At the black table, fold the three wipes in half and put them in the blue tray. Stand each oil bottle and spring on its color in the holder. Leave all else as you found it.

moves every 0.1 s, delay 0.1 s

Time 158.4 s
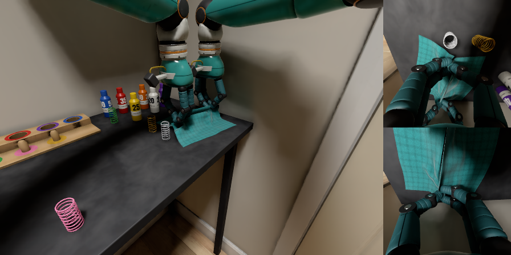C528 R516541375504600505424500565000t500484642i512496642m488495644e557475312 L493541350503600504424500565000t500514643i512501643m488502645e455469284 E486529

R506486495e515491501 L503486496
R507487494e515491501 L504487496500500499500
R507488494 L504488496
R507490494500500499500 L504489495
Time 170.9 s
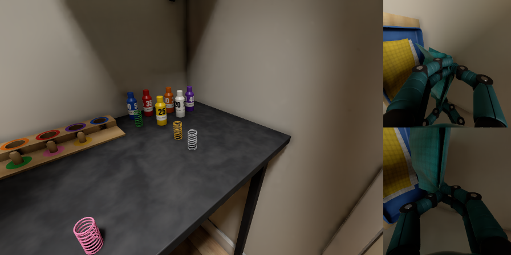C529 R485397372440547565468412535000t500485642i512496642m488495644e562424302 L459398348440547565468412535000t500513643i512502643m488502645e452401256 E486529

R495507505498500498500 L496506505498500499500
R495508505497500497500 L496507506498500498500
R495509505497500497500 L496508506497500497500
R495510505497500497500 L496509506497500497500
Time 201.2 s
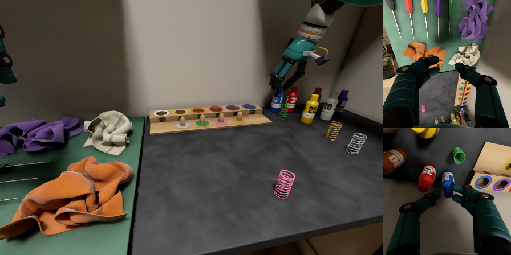C528 R574537387490596525408500461019t500481645i512517646m488517646e604474301 L440513301493594534483466592030t500524645i512476646m488477646e380442247 E486529

Ri500495500m500496500
Rt500504500i500495500m500495500
Rt500504500i500495500
Rt500501500i500499500m500499500
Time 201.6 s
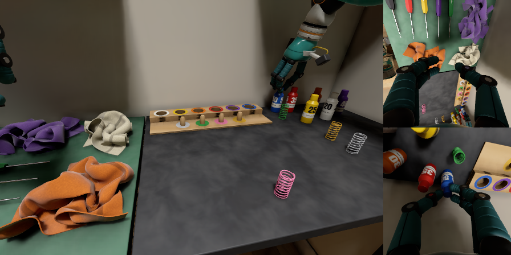C528 R574537387490596525408500461011t500484645i512512647m488513647e604474301 L440513301493594534483466592030t500524645i512476646m488477646e380442247 E486529

Rt500503498i500497498m500498498
Rt500507497i500495497m500495497
Rt500508496i500494497m500494497
Rm500495498
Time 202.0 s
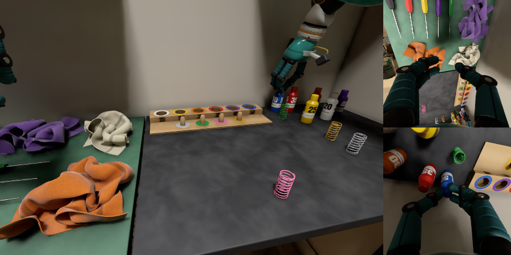C528 R574537387490596525408500461009t500485645i512511646m488512646e604474301 L440513301493594534483466592030t500524645i512476646m488477646e380442247 E486529

R500500500t500507497
hold
Rt500507498m500495498
hold
R500499500
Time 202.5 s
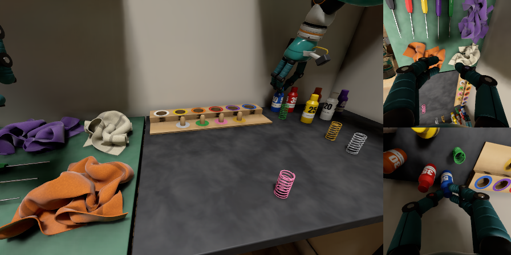C528 R574537387490596525408500461009t500486644i512511646m488512646e604474301 L440513301493594534483466592030t500524645i512476646m488477646e380442247 E486529

R500496500
R500493500
R499491500
R498491500
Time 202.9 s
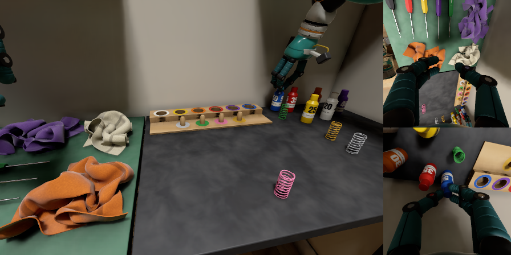C528 R574535387490596525408500461009t500486645i512511646m488512646e604473301 L440513301493594534483466592030t500524645i512476646m488477646e380442247 E486529

R497490499
R492490498
R485490496
R480492495
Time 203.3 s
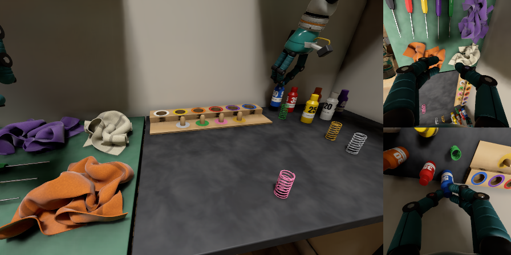C528 R573531387490596525408500461009t500486645i512511646m488512646e604471301 L440513301493594534483466592030t500524645i512476646m488477646e380442247 E486529

R477495495
R476498495
R477500495
R479500496
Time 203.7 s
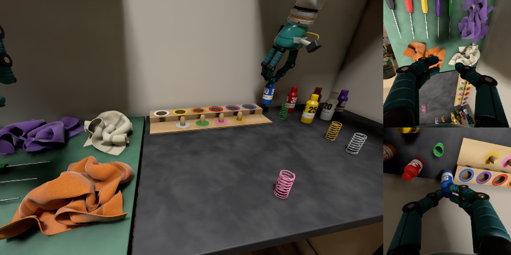C528 R563529384490596525408500461009t500486645i512511646m488512646e603471302 L440513301493594534483466592030t500524645i512476646m488477646e380442247 E486529

R480501496
R482502496
R484502497
R486501498
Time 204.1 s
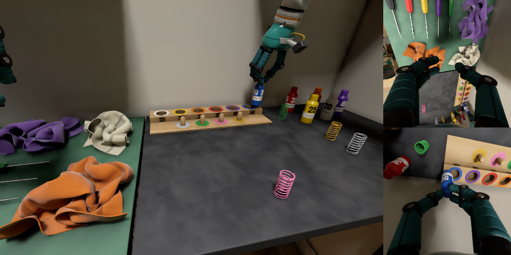C528 R554529383490596525408500461009t500486645i512511646m488512646e600472304 L440513301493594534483466592030t500524645i512476646m488477646e380442247 E486529

R489501498e496498502
R493501498500500501500
hold
hold
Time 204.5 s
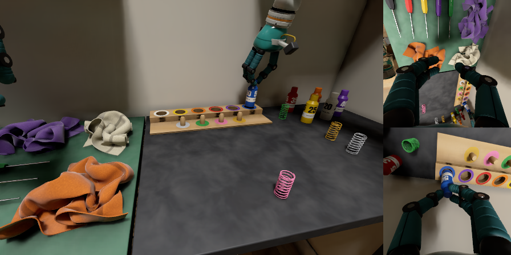C528 R549530382489596526408500461009t500486645i512511646m488512646e598471305 L440513301493594534483466592030t500524645i512476646m488477646e380442247 E486529

hold
R500500501499500499500
hold
R499500501499500499500
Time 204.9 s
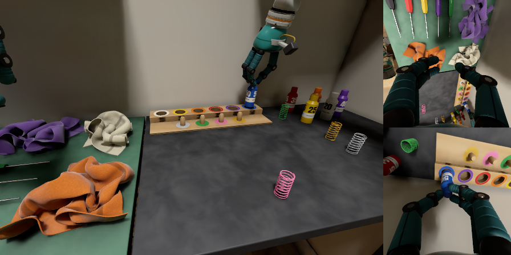C528 R549530382489596525408500461009t500486645i512511646m488512646e598472305 L440513301493594534483466592030t500524645i512476646m488477646e380442247 E486529

R500500500499500499500
R500501500
R500502500
R500504500
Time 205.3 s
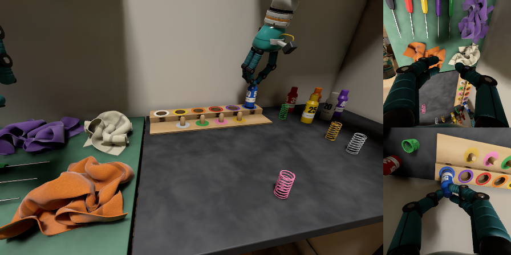C528 R549530382491597524408501461009t500486645i512511646m488512646e596471306 L440513301493594534483466592030t500524645i512476646m488477646e380442247 E486529

R500505500
R500506500
R500506500
R500505500
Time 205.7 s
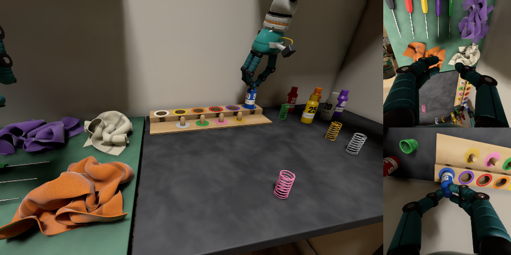C528 R549532382491597524408501461009t500486645i512511646m488512646e596473306 L440513301493594534483466592030t500524645i512476646m488477646e380442247 E486529

R500505500
R500504500
R500503500
hold
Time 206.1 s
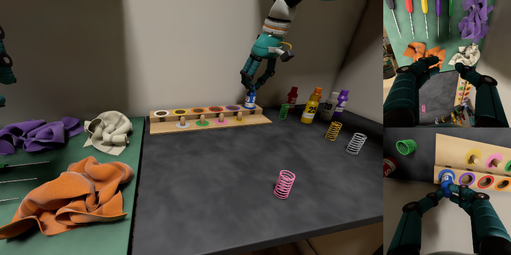C528 R549534382491597524408501461009t500486645i512511646m488512646e596474306 L440513301493594534483466592030t500524645i512476646m488477646e380442247 E486529

hold
hold
R500500500t500504498i500497499m500498499
R500501500t500500499i500499500m500499500
Rt500498500i500502500m500501500
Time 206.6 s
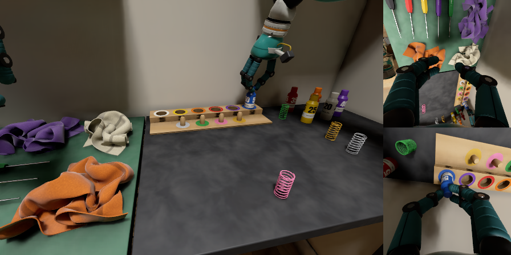C528 R549535382491597524408501461009t500485645i512511646m488512646e596474306 L440513301493594534483466592030t500524645i512476646m488477646e380442247 E486529

Rt500497500i500503500m500503500
Rt500497500i500504500m500504500
Rt500494500i500509500m500508500
hold
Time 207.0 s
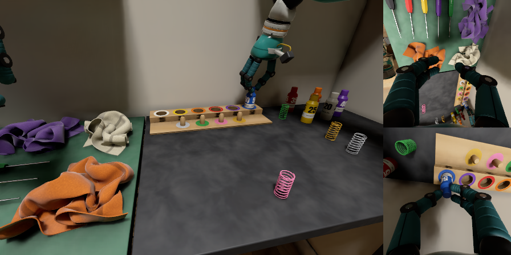C528 R549535382491597524408501461016t500482645i512514646m488515646e596474306 L440513301493594534483466592030t500524645i512476646m488477646e380442247 E486529

hold
hold
Rm500502500
Ri500501500
R500497500
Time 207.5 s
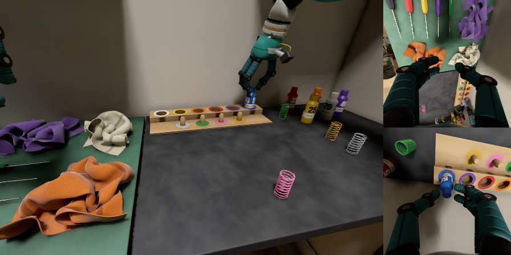C528 R549535382491597524408501461027t500477645i512521646m488522646e596474306 L440513301493594534483466592030t500524645i512476646m488477646e380442247 E486529

R500495500
R500493500
R500492500
R500491500
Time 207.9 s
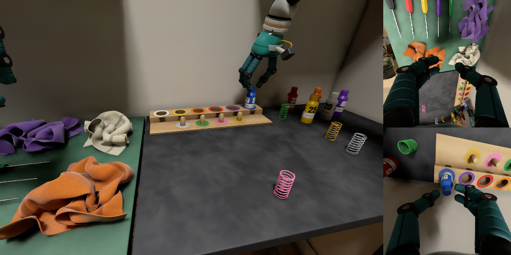C528 R549533382491597524408501461028t500477645i512522646m488522646e596473306 L440513301493594534483466592030t500524645i512476646m488477646e380442247 E486529

R501492500
R504493499
R509493500500502500500
R517494501500503500500
